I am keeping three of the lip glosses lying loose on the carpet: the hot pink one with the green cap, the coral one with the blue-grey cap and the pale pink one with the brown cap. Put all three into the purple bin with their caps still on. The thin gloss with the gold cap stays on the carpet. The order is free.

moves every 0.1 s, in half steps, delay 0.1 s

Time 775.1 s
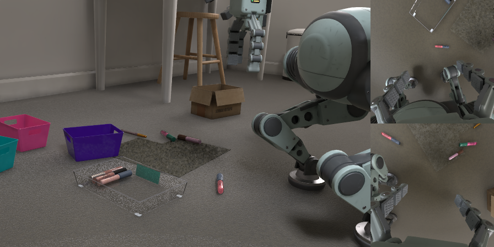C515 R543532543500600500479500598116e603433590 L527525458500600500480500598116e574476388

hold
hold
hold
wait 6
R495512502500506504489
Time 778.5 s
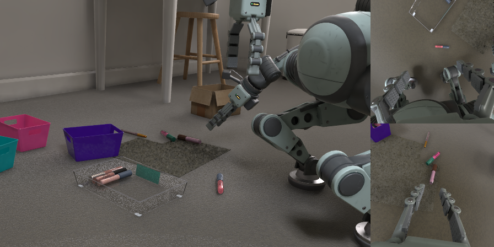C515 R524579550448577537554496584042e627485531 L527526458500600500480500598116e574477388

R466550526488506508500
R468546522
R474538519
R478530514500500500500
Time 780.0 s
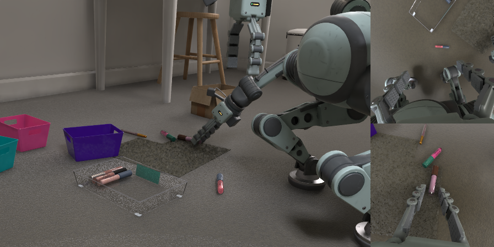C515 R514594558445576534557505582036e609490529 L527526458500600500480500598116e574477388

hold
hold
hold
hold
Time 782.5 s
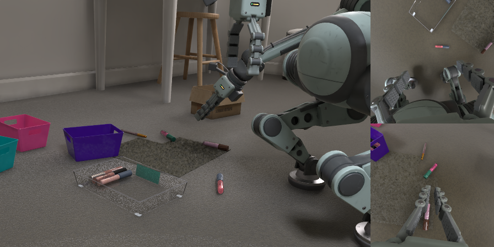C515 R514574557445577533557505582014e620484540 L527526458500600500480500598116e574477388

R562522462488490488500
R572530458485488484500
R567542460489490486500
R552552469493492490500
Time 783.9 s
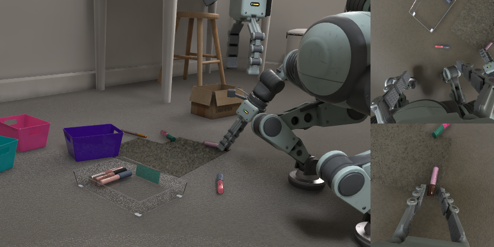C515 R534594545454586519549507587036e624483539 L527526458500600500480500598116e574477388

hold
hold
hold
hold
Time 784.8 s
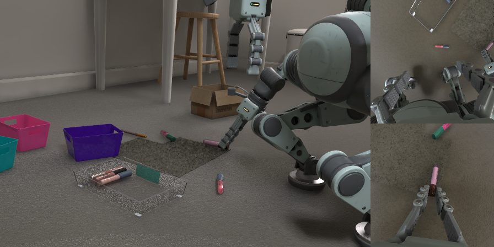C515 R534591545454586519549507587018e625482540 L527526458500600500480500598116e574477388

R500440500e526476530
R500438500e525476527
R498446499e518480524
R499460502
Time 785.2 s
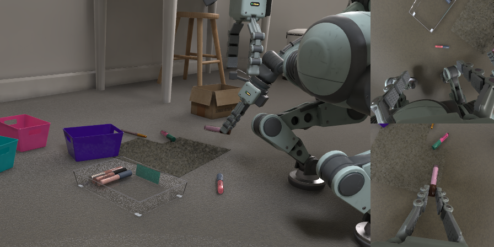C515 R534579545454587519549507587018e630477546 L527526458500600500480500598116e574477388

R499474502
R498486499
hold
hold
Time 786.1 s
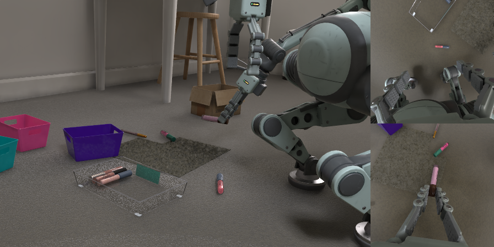C515 R530571545453586519545505589018e630475551 L527526458500600500480500598116e574478388

R414460482511470494500
R412466481513468495500
R414474482515468496500e414500524
R414478482515468496500e415498518
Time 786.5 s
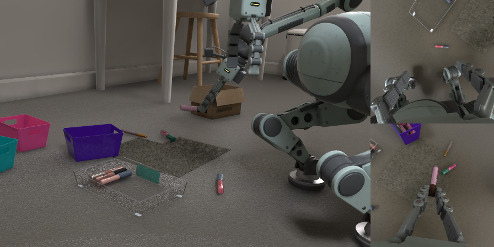C515 R512562541453587517525494597018e614475558 L527526458500600500480500598116e574478388

R414484480514468498500e420500507
R414488480515468500500e423500500
R416494481515468500500e426500494
R414496482515468500500
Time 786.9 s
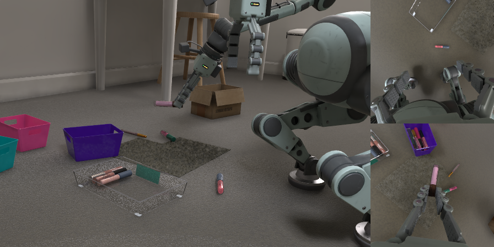C515 R493559536451585516501482598018e595476560 L527526458500600500480500598116e574477388

R412500481514466502500
R411502479514466502500
R408510479515468505500
R404516478515470507500
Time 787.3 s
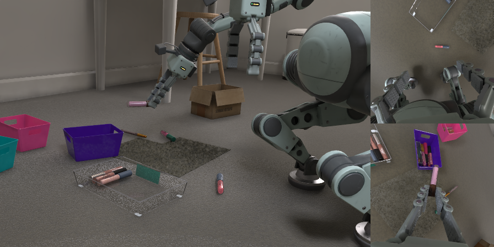C515 R473559532446583513477470593018e579476556 L527526458500600500480500598116e574477388

R409526478511474505500
R416534481509480504500
R432546484
R451552486
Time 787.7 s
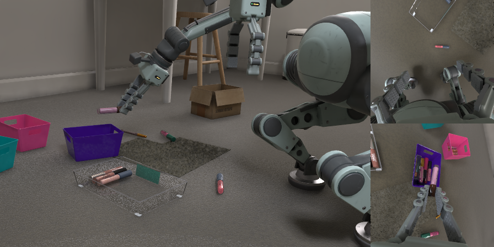C515 R453564528441580510461461583018e561475544 L527526458500600500480500598116e574477388

R474552490500500500500
R490548493
R499540497
R501528498500500500510
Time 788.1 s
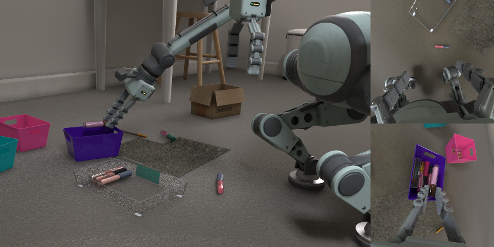C515 R445575526440580510459460582018e549474527 L527526458500600500480500598116e574477388

R503516499500500500509
hold
hold
hold
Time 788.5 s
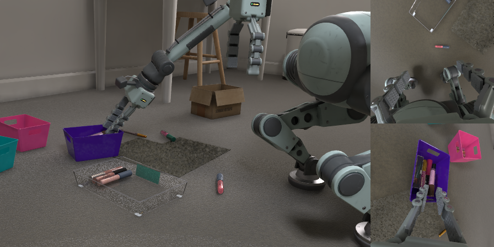C515 R445579526440580509459460582026e545472521 L527526458500600500480500598116e574477388

hold
hold
hold
R500478500
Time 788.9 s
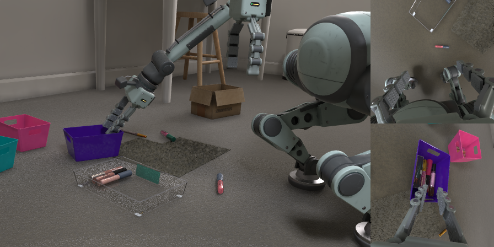C515 R446579526440580509460460582027e545472521 L527526458500600500480500598116e574477388

R504454502498502499500
R514438509496510498500
R527434513494520499503
R537444519489530499503
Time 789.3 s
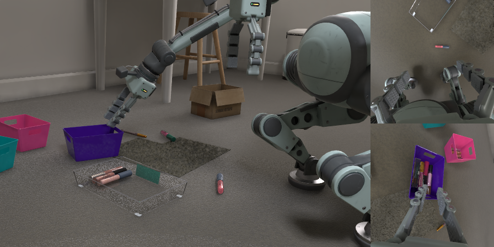C515 R447571526441580511462461584027e553475533 L527526458500600500479500598116e574477388

R542458524489534499500
R546472525489536499500e541508530
R546482524488538501505
R547488526488538501500
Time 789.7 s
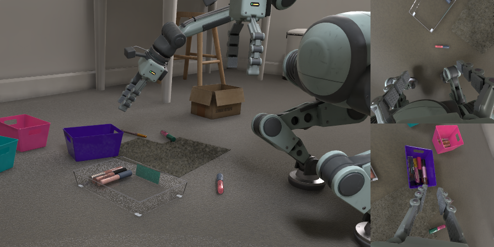C515 R456560531445582518483468593030e564477544 L527526458500600500480500598116e574477388

R548492525488536501500
R546496524490536502500
R545500521489538504503
R545502523489538504500
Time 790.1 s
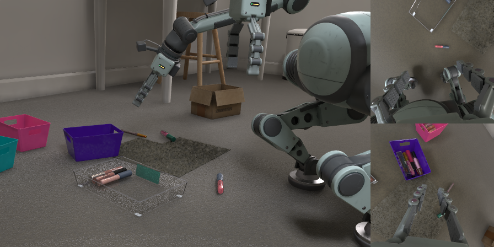C515 R467558536450583526511476597032e574480546 L527526458500600500480500598116e574477388

R544504525491536505500
R543508522490536507500
R545512521490536507504
R545514523493536506500
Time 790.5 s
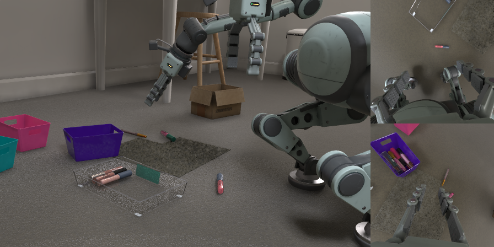C515 R476559541455583532538485591035e582483545 L527526458500600500480500598116e574477388

R543516522492536507500e530510487
R543520522492536507500e528510487
R544524520494536508503e527512480
R541530521496538509500
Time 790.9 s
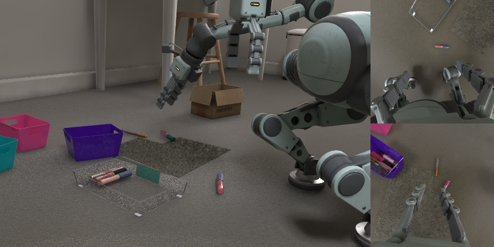C515 R486563546460583539562494578039e589485542 L527526458500600500480500598116e574477388

R539536520496536509500
R535540519496532509500
R531540514496528509500
R520534509497522505500
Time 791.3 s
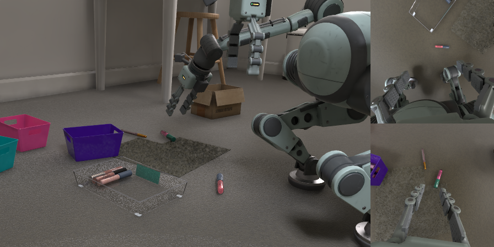C515 R495570551466582545581501558042e594488535 L527526458500600500480500598116e574477388

R513524506498516504500
R505512503
hold
hold
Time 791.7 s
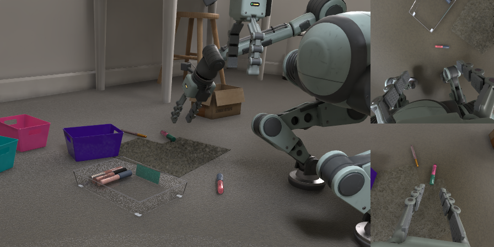C515 R498576553469582548588505548042e594489532 L527526458500600500480500598116e574477388

R493516510500500500494
R485536522
R482550529
R480556533
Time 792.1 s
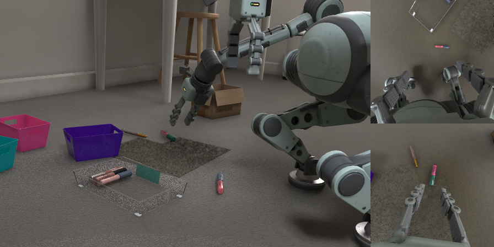C515 R496580555469582548588505548042e590489531 L527526458500600500480500598116e574477388

R481552531499500502500
R484542526
R487532518
R492522512
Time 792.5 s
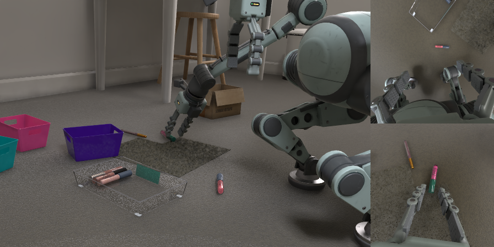C515 R492591562468582548588506547036e578487529 L527526458500600500480500598116e574477388

R495512506
hold
R500500500500500500500
R500500500500500500477
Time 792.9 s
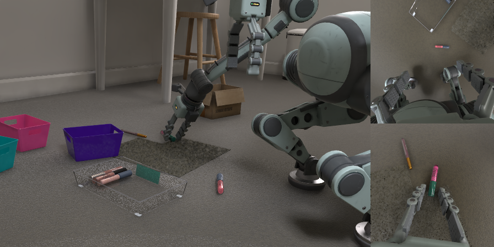C515 R491594563469582548588506547036e573486528 L527526458500600500480500598116e574477388

hold
hold
hold
hold
hold
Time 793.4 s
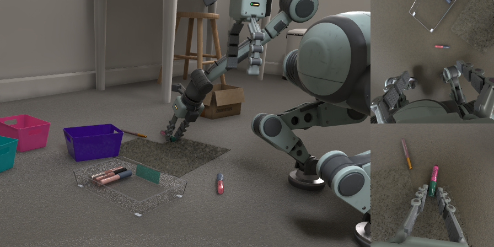C515 R491594563469582548588506547019e573486528 L527526458500600500479500598116e574477388

R500500500500500500493
hold
R500498500
R500484500
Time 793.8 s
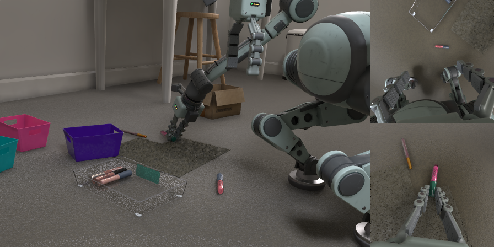C515 R491594563469582548588506547016e573486528 L527526458500600500480500598116e574477388

R499468502
R499452502
R500440500e546502528
R500440500
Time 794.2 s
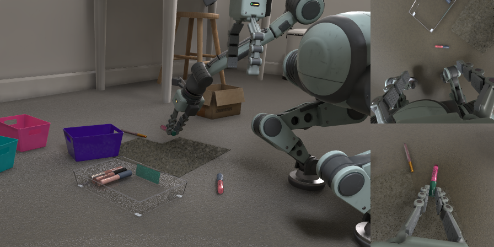C515 R491587563469582548588506548016e579487531 L527526458500600500480500598116e574477388

R500448500
R499460502
R499472502
R500486500
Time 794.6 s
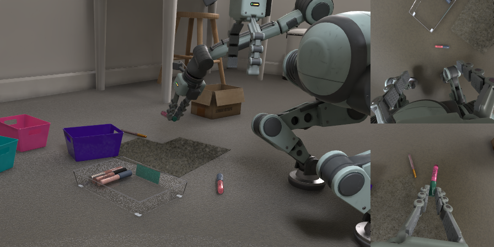C515 R491576563469582548588506548016e586487535 L527526458500600500480500598116e574477388

hold
hold
hold
R494490495501492498500
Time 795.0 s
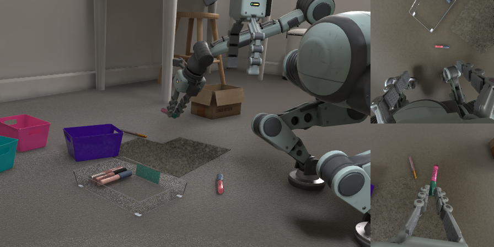C515 R491574563469582548588506547016e587487536 L527526458500600500480500598116e574477388

R488478488502484496500
R481470484503476495500
R476466480503470493500
R472466476504468491500
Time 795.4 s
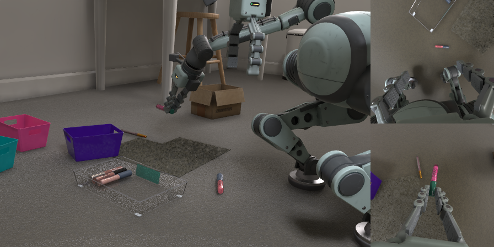C515 R488569560465582545580502559016e588486538 L527526458500600500480500598116e574477388

R469470472504466491500
R466474473506464492500
R468480474506464492500
R469484472506466492500
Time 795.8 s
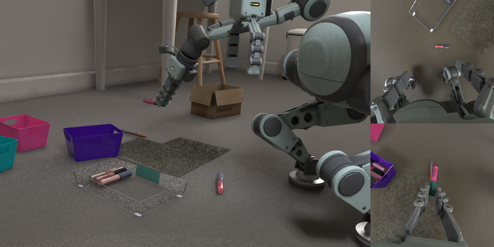C515 R481563554459583538562494578016e586484543 L527526458500600500480500598116e574477388

R468484474508466493500e477484522
R469486472507466494500
R468488474507464494500
R466492473507464494500
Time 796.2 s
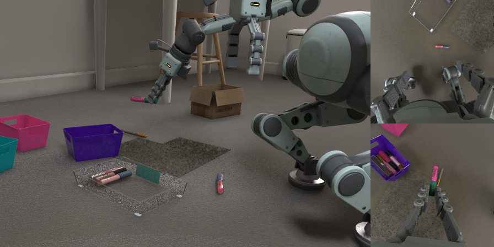C515 R474559548455583532539487591016e581481547 L527526458500600500480500598116e574477388

R466494473507466494500
R467496471509466495500
R467498471511464496500
R468500470510464498500
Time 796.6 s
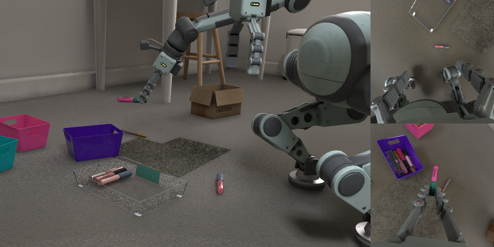C515 R467558542451583524512479597016e575478549 L527526458500600500480500598116e574477388

R467502471510466498500
R465504471510466498500
R465506471509466500500
R464510468509464500500
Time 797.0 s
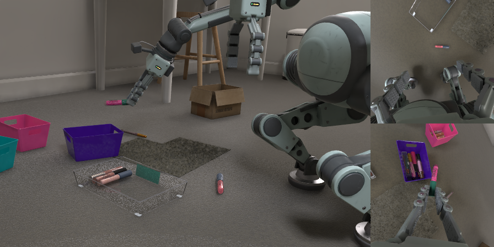C515 R459559536446583517486471595016e568476548 L527526458500600500480500598116e574477388

R464516468509464500500
R466522469509466500500
R467530471508470502500
R471540473505480503500
